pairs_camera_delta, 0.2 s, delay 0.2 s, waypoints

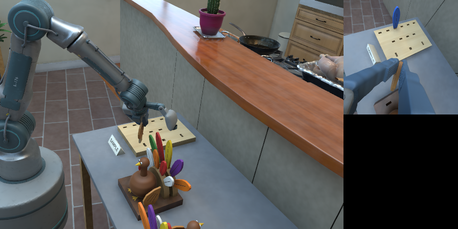R -114 30 1291, 6 41 91, 97 18 -14, 7. Base. Camera 912, 9 -85 -52

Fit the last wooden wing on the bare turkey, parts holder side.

position x=+4 y=+42 z=-75 rotation rx=-2.4 ry=+21.2 rz=+12.4 grip=-7 | base forward=+0 left=-1 turn_left=+0.0
